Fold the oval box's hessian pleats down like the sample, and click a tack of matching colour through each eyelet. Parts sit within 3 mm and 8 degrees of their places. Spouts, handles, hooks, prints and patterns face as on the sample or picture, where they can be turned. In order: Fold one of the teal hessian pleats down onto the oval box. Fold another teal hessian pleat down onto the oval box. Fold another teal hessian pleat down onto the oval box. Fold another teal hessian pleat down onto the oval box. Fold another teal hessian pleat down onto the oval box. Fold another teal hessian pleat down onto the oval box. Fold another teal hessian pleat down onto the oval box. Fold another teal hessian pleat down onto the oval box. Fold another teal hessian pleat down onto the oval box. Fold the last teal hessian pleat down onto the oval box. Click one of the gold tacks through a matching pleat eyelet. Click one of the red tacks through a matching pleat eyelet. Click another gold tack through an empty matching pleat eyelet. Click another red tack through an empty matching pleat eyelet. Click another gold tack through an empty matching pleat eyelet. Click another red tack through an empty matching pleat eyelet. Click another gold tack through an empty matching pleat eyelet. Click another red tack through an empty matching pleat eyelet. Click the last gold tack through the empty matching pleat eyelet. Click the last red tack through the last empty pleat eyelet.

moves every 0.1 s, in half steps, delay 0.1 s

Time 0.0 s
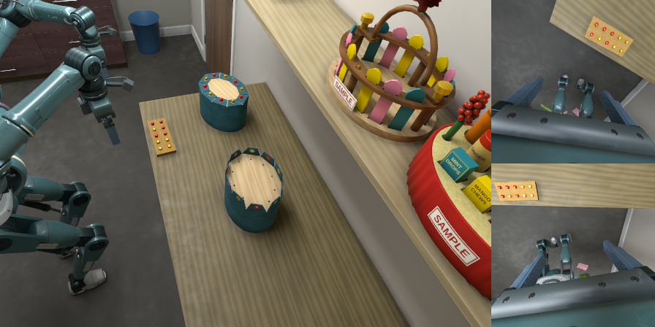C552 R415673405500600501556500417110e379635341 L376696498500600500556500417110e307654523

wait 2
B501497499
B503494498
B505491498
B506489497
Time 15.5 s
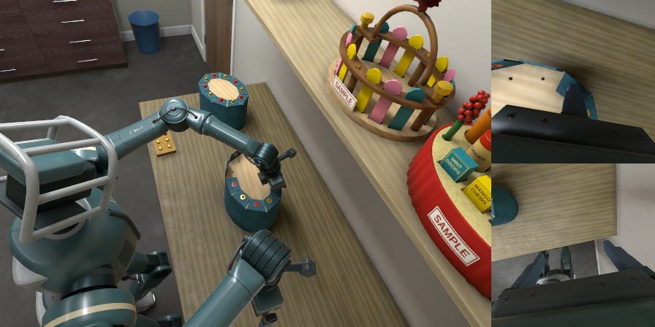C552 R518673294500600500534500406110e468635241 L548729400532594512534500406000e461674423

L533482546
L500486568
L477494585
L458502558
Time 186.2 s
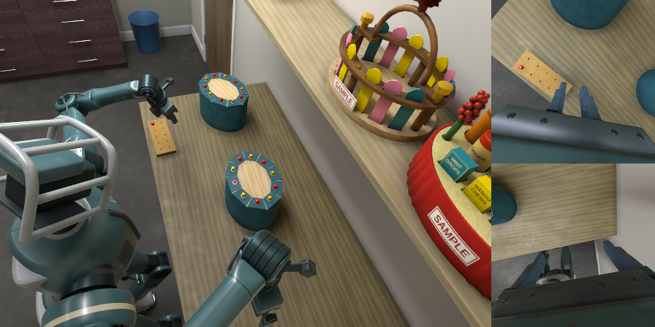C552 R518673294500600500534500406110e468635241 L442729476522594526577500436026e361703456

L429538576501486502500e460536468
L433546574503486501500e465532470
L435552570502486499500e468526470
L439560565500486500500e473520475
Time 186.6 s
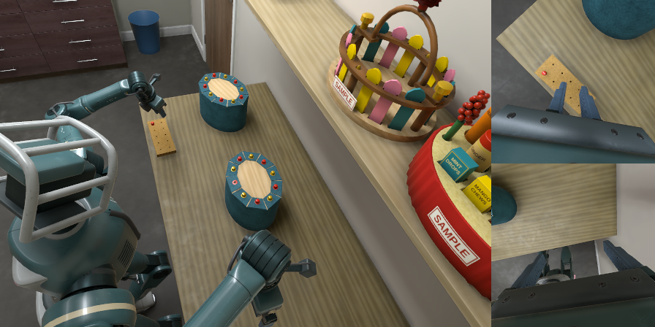C552 R518673294500600500534500406110e468635241 L427738492519594528583500444026e352711449

L443568561500488500500e480516479
L455568549501488502500e485512483
L465562535501486502500e490510487
L477550524502486499500
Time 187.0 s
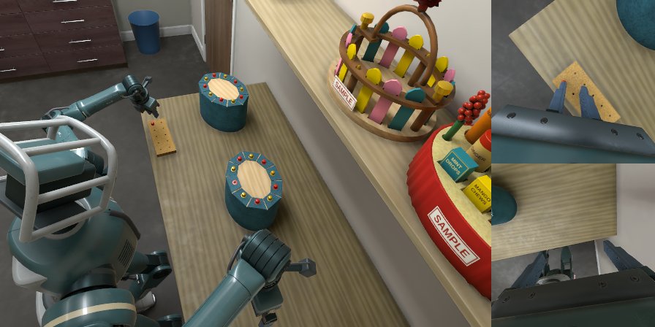C552 R518673294500600500534500406110e468635241 L416752504516594530588500452026e347714445

L485538514502488499500
L494520506500492500500
L498506501
hold
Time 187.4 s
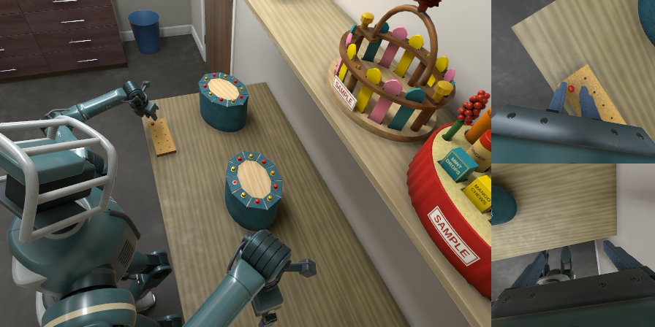C552 R518673294500600500534500406110e468635241 L413759507514594531591500459026e347715443

hold
L500500500
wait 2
L499522498
L498540497e497508495
L496538498e500510496
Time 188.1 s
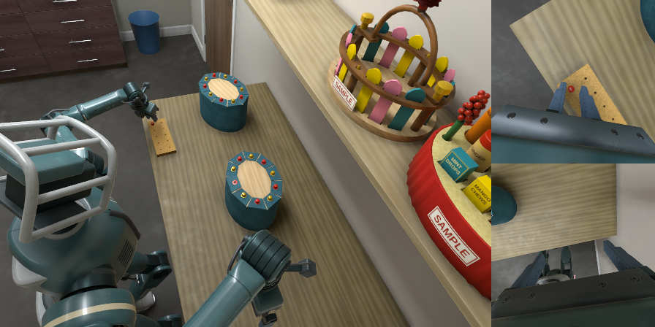C552 R518673294500600500534500406110e468635241 L413762507514594531591500459026e346715443

L500522500
L500510500
L500504500
hold
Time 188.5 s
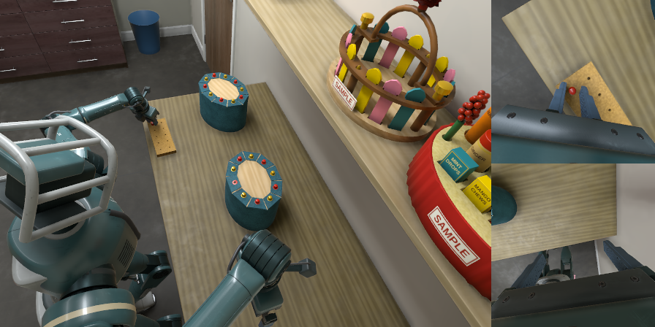C552 R518673294500600500534500406110e468635241 L413766507514594531591500459026e346716443

L500500500500500500474
hold
hold
hold
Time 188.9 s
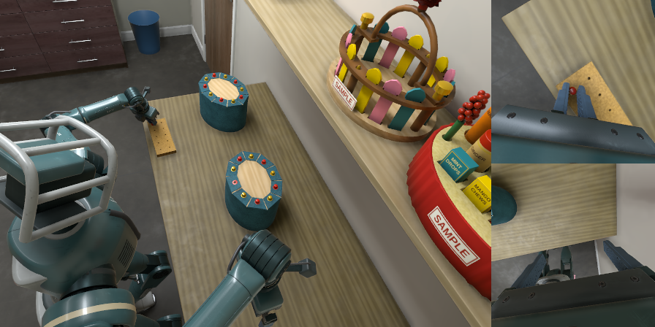C552 R518673294500600500534500406110e468635241 L413766507514594531591500459014e346716443

L500496500
L500478500
L503454498
L513434487500506500500e503494505
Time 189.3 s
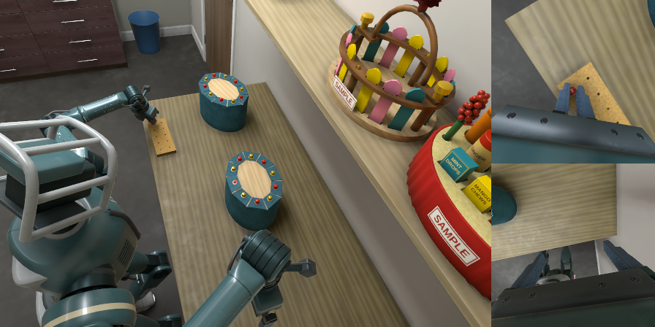C552 R518673294500600500534500406110e468635241 L413763507514594531591500459014e346716443

L527426474500512500500e507496507
L540422462500516500500e514490515
L550422451500516500500e517484520
L559426443500516500500e525482525
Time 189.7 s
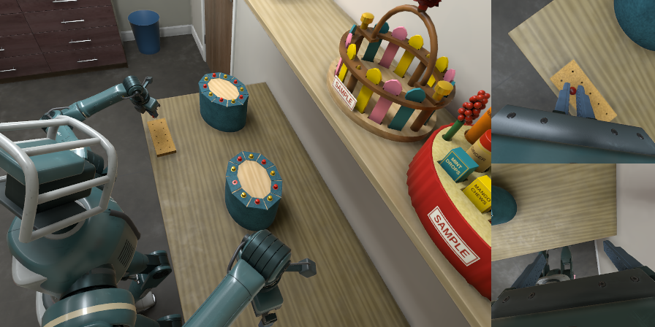C552 R518673294500600500534500406110e468635241 L419747500517594530587500451014e347714444

L564436435500514500500e528480527
L568446430500514500500e532476530
L571454428498516501500e539472533
L574460426497516499500
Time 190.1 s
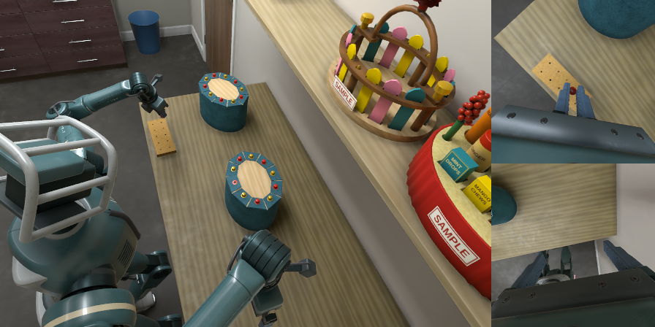C552 R518673294500600500534500406110e468635241 L433734486520594529581501441014e353710450

L573466425499516498500
L575472423500516500500
L577474422500516500500
L576478421497514499500
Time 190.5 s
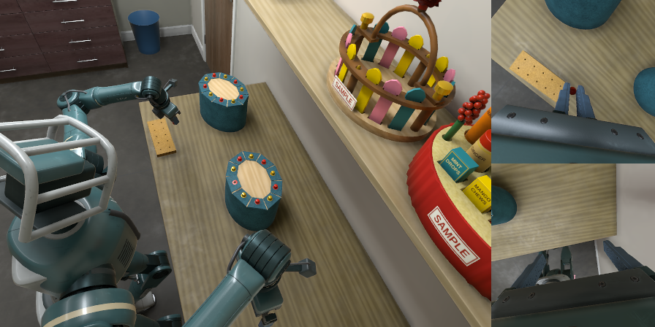C552 R518673294500600500534500406110e468635241 L449726470523594526574501432014e363700457

L576482421497516499500
L576484421499516498500
L576486421500516500500
L577488420500516500500e586438506
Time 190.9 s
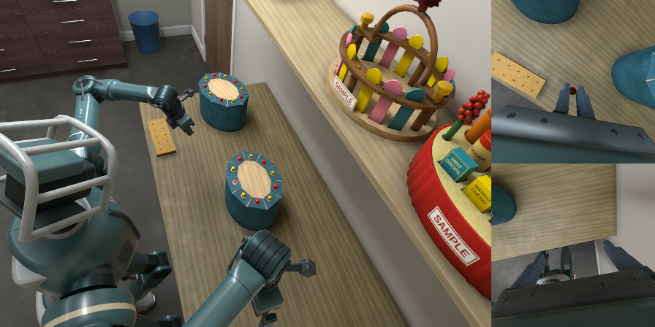C552 R518673294500600500534500406110e468635241 L465722452526594523565500424014e379688463

L577492420499516498500
L577492422499514498500
L576496421499514498500
L577496420499516498500
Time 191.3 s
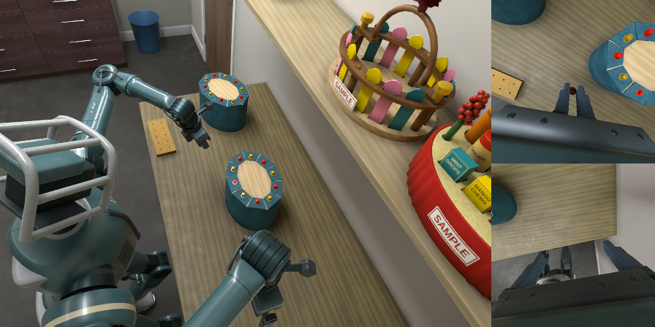C552 R518673294500600500534500406110e468635241 L481721435528594520557500418014e399676463

L577498420500516500500e595458468
L577498420500516500500
L577498422499516498500
L566502431499516498500
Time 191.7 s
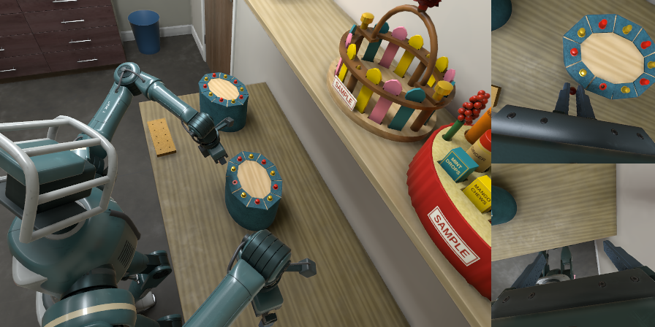C552 R518673294500600500534500406110e468635241 L498720418530594516547501412014e420667456

L553506442499516498500
L538514458500516500500
L527518474500514500500
L512514488
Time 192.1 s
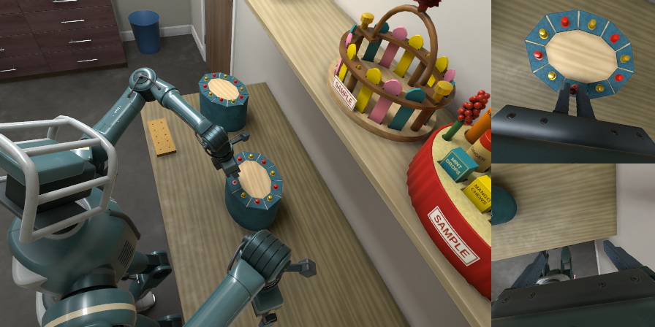C552 R518673294500600500534500406110e468635241 L509722406531594512536500407014e434666449

hold
L500500500499502498500
hold
hold
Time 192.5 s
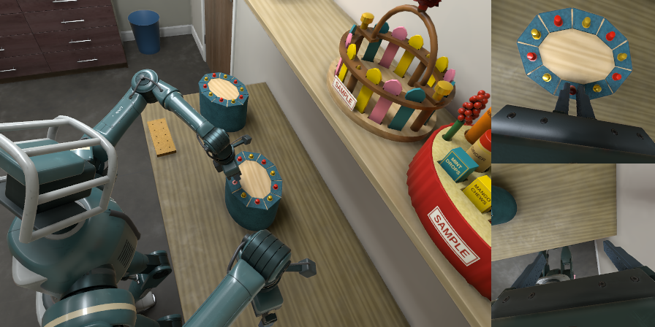C552 R518673294500600500534500406110e468635241 L510723405532594511533500406014e435667448

hold
L497508499
L494518499
L497522499
L500522500
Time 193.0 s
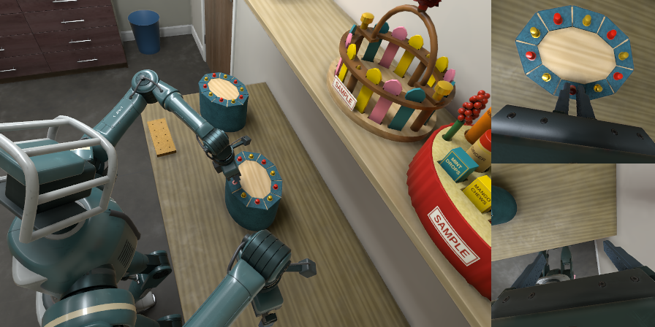C552 R518673294500600500534500406110e468635241 L509725405532594511533500406014e435668449

L500522500
L500522500
L500514500
hold
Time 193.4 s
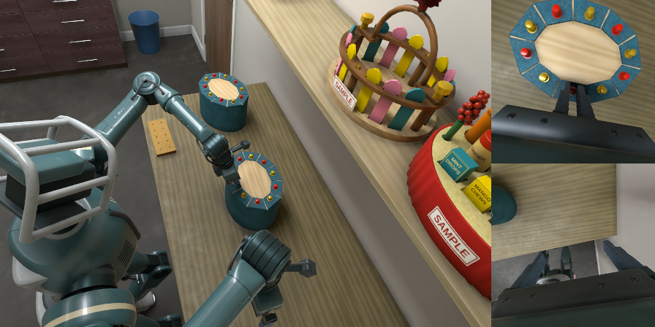C552 R518673294500600500534500406110e468635241 L509730405532594511533499406014e436670449

hold
L500504500
L500506500501500502510e502494496
hold
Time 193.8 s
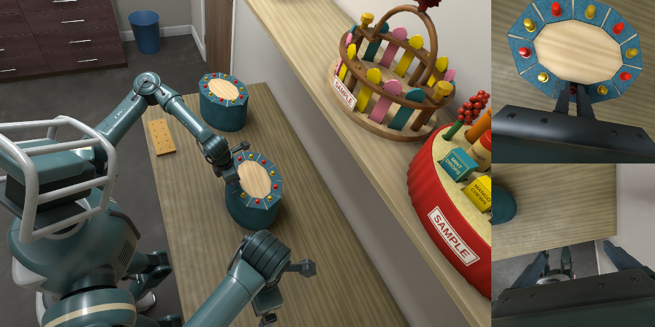C552 R518673294500600500534500406110e468635241 L509730405532594511533500406014e436670449

L501504502500500500500
hold
L500500500
L499506498
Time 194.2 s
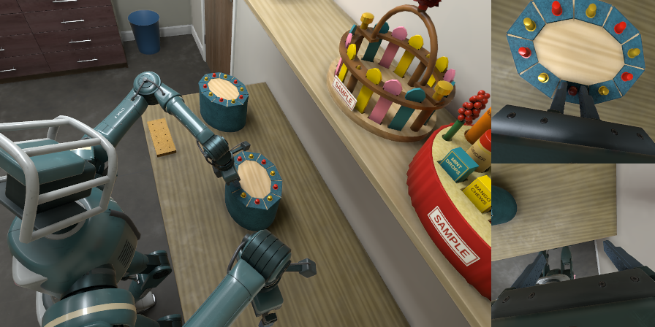C552 R518673294500600500534500406110e468635241 L509731405532594511533500406024e436669449

L499506498500500500504
L494474499
L491444496500500500496
L493450497
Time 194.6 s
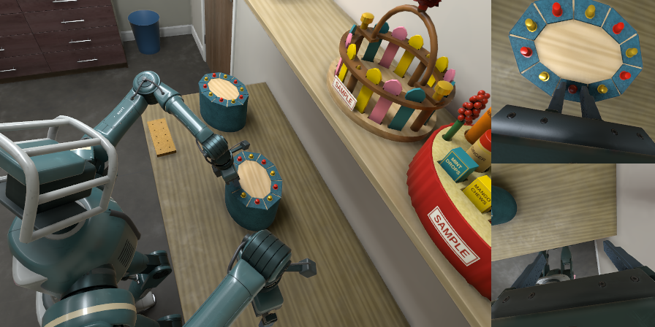C552 R518673294500600500534500406110e468635241 L509728405532594511533500406027e436669449

hold
hold
L503500501500500500480
hold
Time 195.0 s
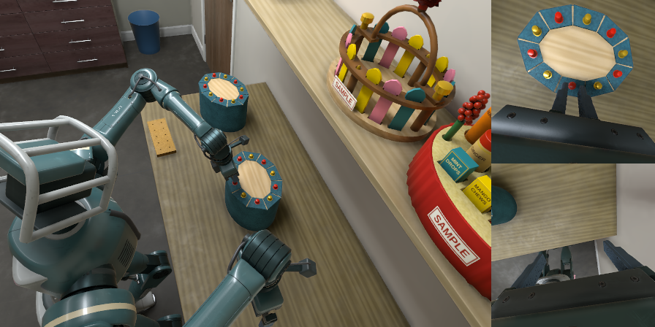C552 R518673294500600500534500406110e468635241 L508723405532594511533500406016e434667449

hold
hold
hold
hold
L504514502
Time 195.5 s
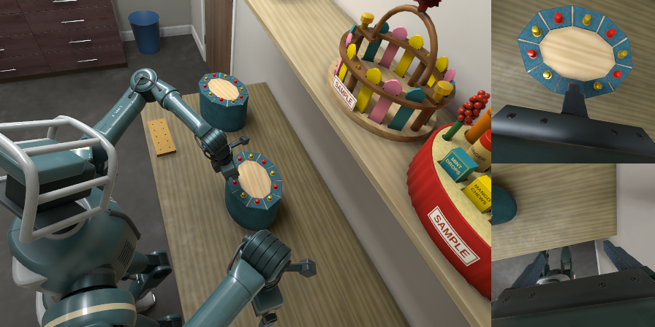C552 R518673294500600500534500406110e468635241 L508723405532594511533500406000e435667448

L509526504
L508526505
L504516502
L503506501
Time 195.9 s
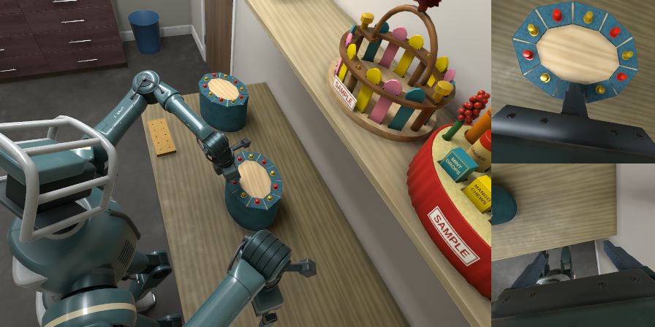C552 R518673294500600500534500406110e468635241 L509728406532594511533500406000e436668449

L503504501
L503506501
L500510500
hold
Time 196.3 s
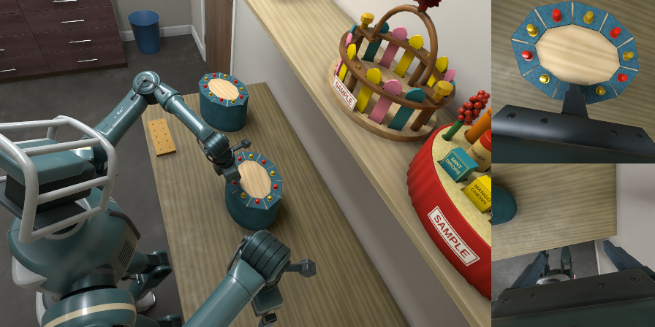C552 R518673294500600500534500406110e468635241 L510728406533594511533500406000e436669449

hold
L503536501
L504558502
L505562504
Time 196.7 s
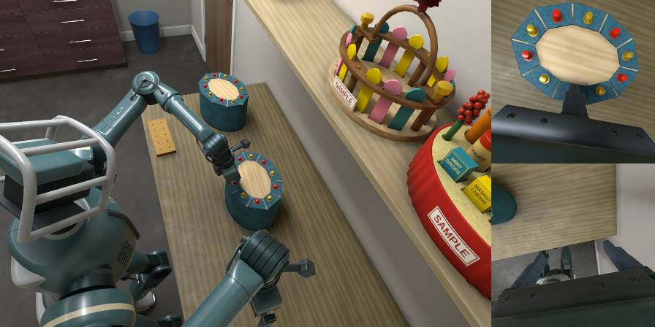C552 R517672293501600501534500406110e468635241 L510728406534593512534500406000e436669449

L504556502
L501526502e506498494
L501494502
L500476500
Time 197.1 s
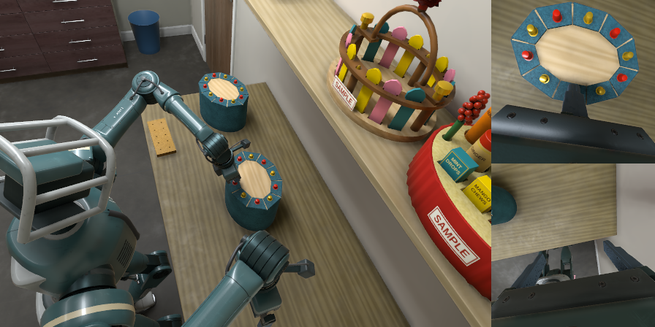C552 R518673294500600500534500406110e468635241 L510728406533594512533500406000e436669448

L500464500
L499476498
hold
hold
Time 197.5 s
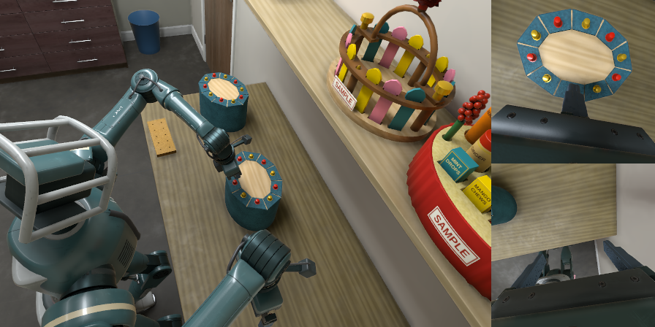C552 R518673294500600500534500406110e468635241 L510723405532594511533500406000e435667448

hold
hold
L498514501
L497526499
L497526499
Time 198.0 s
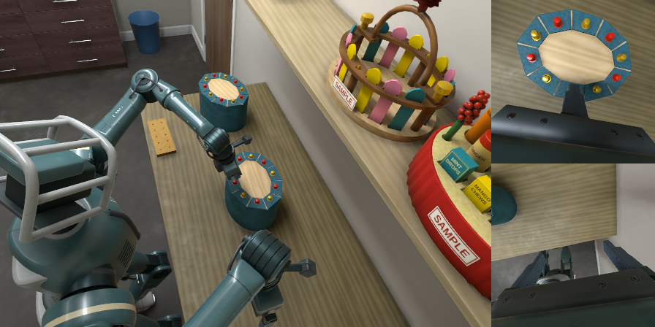C552 R518673294500600500534500406110e468635241 L510724406532594511533500406000e435667448

L499516498
L503508501
hold
L503504501
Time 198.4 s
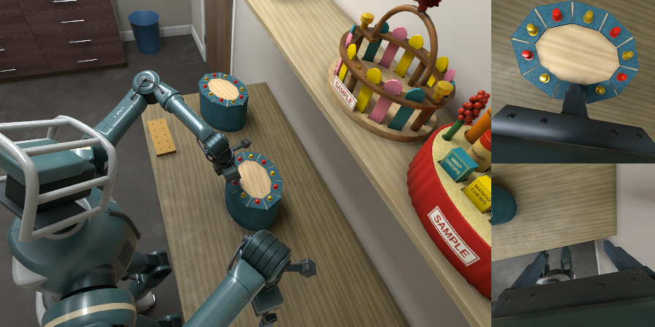C552 R518673294500600500534500406110e468635241 L510728405532594511533500406000e436668448

L500508500
hold
hold
L503534501
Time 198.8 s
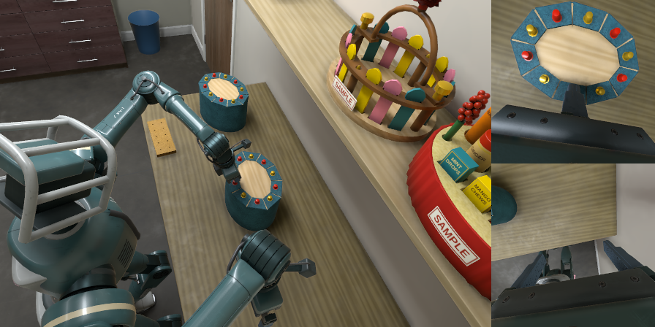C552 R518673294500600500534500406110e468635241 L510728406533594512533500406000e436669448

L504556502
L504560502
L504556502
L501526502
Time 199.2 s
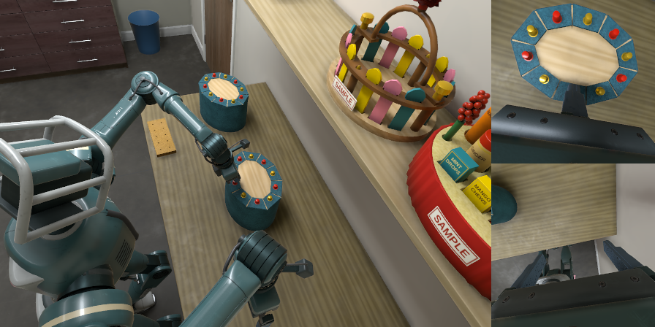C552 R517672293501600501534500406110e468635241 L510728406535593512534500406000e436669449

L501492502
L500474500
L500464500e497482495
L499476498e497482495
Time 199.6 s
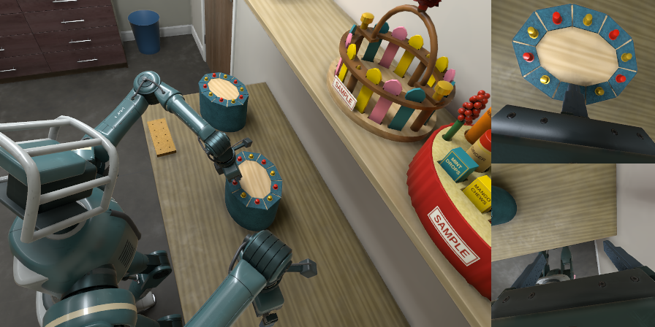C552 R518673294500600500534500406110e468636241 L510726406532594512533500406000e436668448

hold
hold
hold
hold
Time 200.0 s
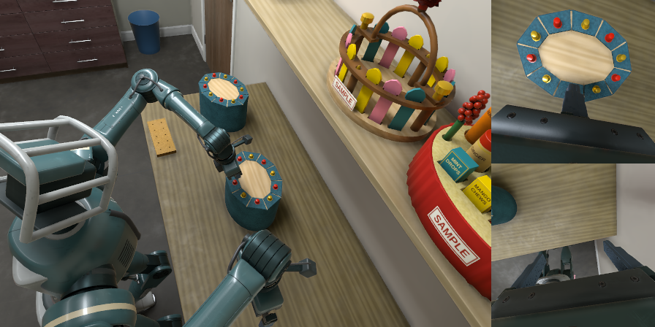C552 R518673294500600500534500406110e468635241 L510723406532594511533500406000e435666448

L497514499
L494528499
L497526499
L500516500
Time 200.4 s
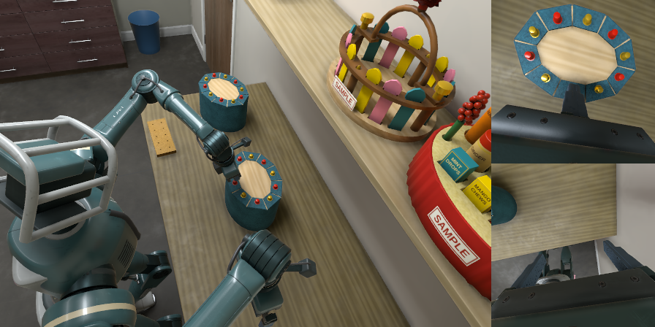C552 R518673294500600500534500406110e468635241 L509727405532594512533500406000e435667448

L503508501
L503504501
L503504501
L500508500
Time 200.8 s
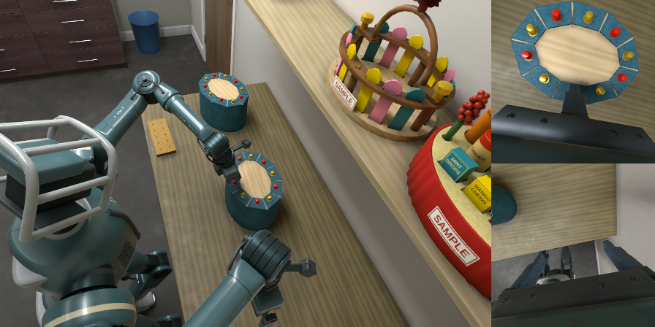C552 R518673294500600500534500406110e468635241 L510728406532594511533500406000e436668448

hold
hold
L503536501
L506560501
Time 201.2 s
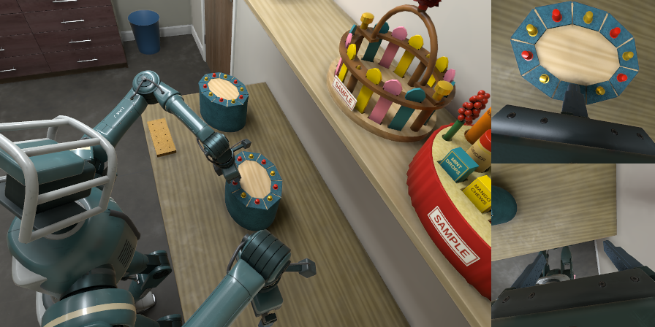C552 R518673294500600500534500406110e468635241 L510728406533594512533500406000e436668448

L505564504
L505558504
L502528503
L509506504500500500510
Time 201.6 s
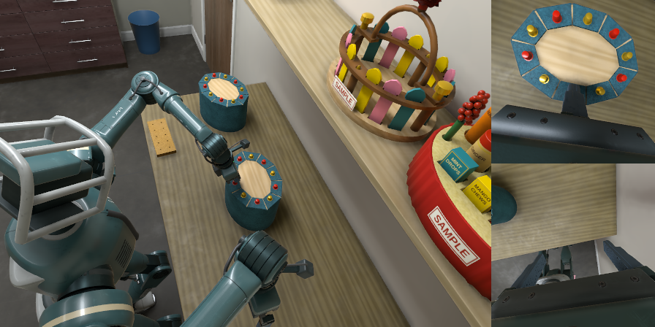C552 R517673293501600501534500406110e468635241 L510728406535593512533500406000e436669449

L509506504501500497505
L506508501
hold
hold
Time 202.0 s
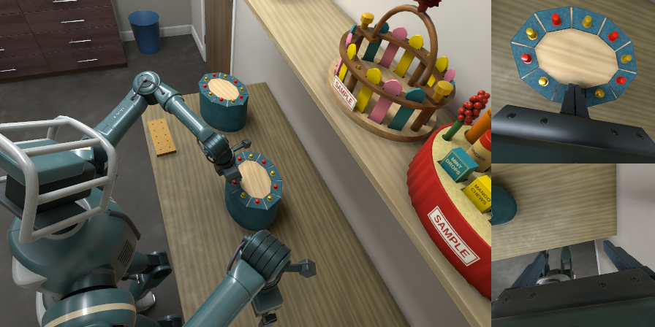C552 R518673294500600500534500406110e468635241 L511728406535593512534500406000e436669448

L494500499498500504500
L491492496497500507500
L492480498499500506500
L497470499
L500480500
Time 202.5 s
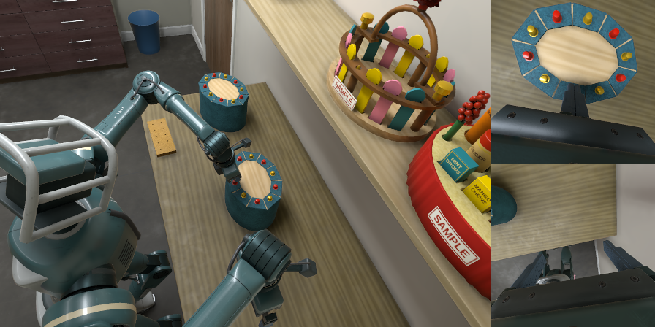C552 R518673294500600500534500406110e468635241 L510726406532594511534500406000e436668448

hold
hold
L500500500
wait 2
L499506498
L496510498500500500534
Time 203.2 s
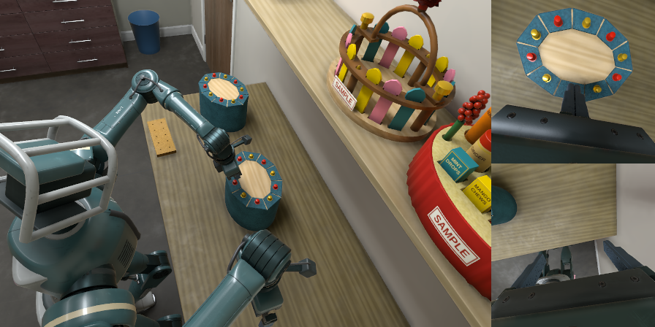C552 R518673294500600500534500406110e468635241 L510724406532594511534500406000e435667448

L496510498
L497504499
hold
hold
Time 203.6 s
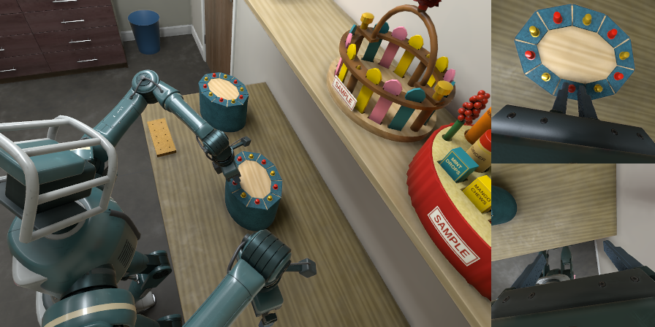C552 R518673294500600500534500406110e468635241 L509725405532594511534500406023e435668448

hold
L500502500
L500516500
L500530500
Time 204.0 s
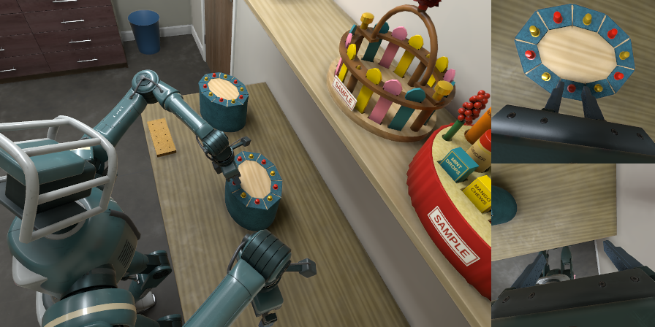C552 R518673294500600500534500406110e468635241 L509725405532594511534500406034e435668448

L500526500
L500516500
hold
hold
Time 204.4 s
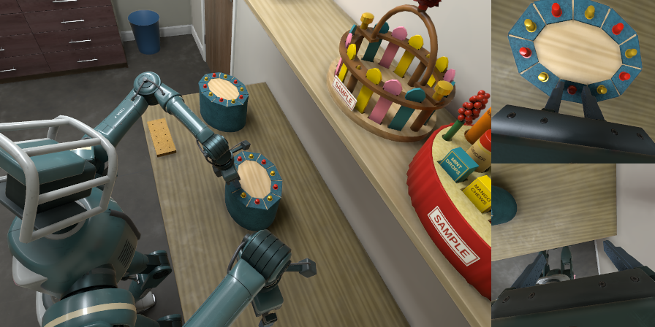C552 R518673294500600500534500406110e468635241 L509730405532594511534500406034e436670449

L500500500500500500466
hold
hold
hold
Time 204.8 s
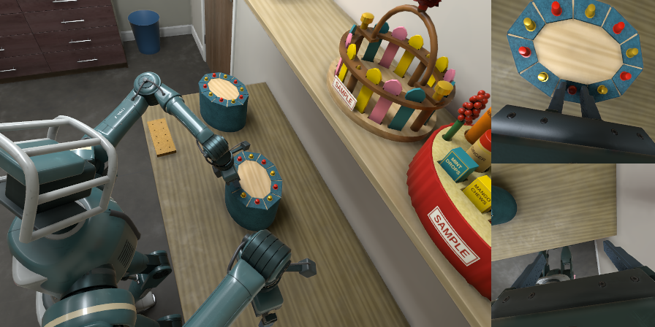C552 R518673294500600500534500406110e468635241 L509730405532594511534500406023e436670449

hold
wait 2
L500496500
L500490500
hold
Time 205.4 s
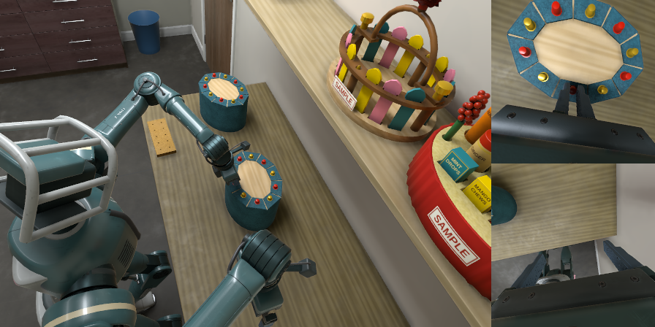C552 R518673294500600500534500406110e468635241 L509730405532594511534500406014e436670449

hold
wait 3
L499500498
L499504498500500500513
L500504500
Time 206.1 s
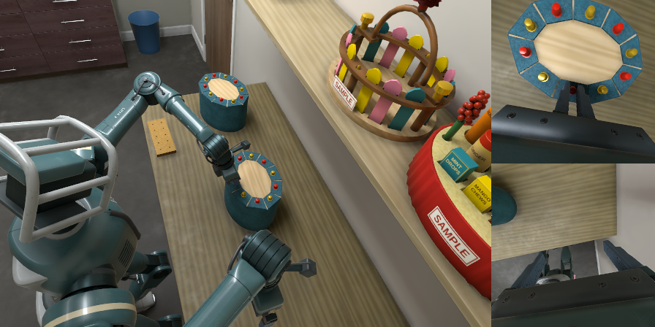C552 R518673294500600500534500406110e468635241 L509730405532594511534500406014e436670449

hold
hold
L498498501500500500524
L498480501
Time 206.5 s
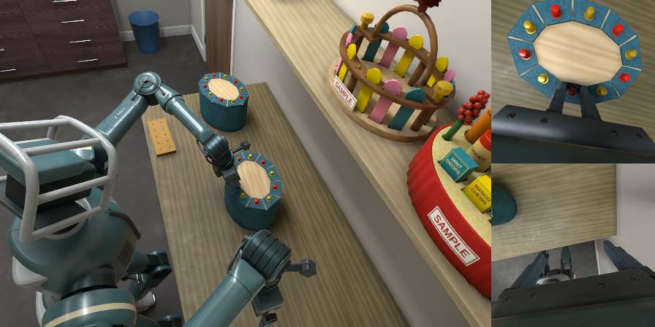C552 R518673294500600500534500406110e468635241 L509730405532594511534500406027e436670449

L499456498e494476494
L498434497e490464492
L493420497
L491414496
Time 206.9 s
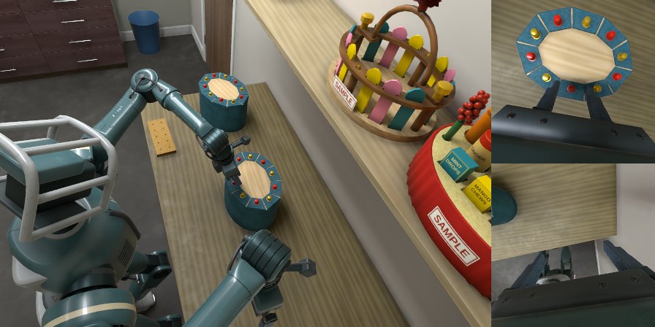C552 R518673294500600500534500406110e468635241 L509722405532594511534500406051e435666448

L486418497500498500500
L481428493
L479442492
L479458492
